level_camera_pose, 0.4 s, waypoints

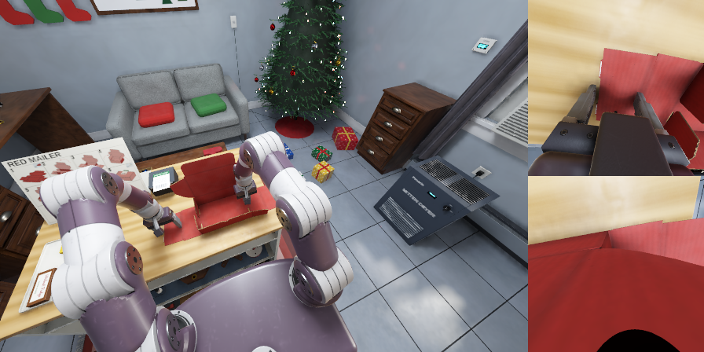R -85 736 472, -1 100 1, 92 0 38, 6. L -413 736 332, 5 100 2, 93 -6 37, 70. Base. Head -21 49. Camera 1547, 0 76 65, 100 0 0
R479684368499600501592500538006 L397684333505600502593494537070 B500500500 E500500

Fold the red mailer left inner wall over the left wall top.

R479687367500600500592500538006 L399684334506600503593494537070
